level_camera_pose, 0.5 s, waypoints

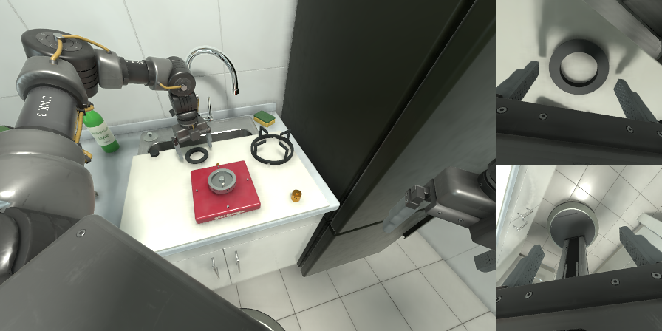R 279 290 117, 0 100 0, 88 0 -47, 110. L -204 507 564, -1 100 0, 82 1 58, 110. Base. Head 28 47. Camera 563, 0 73 69, 100 0 0
R570573279500600500588500453110 L449627391499600500582501558110 B500500500 E500500

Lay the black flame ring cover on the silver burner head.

L449632391499600500582501557070 E496500
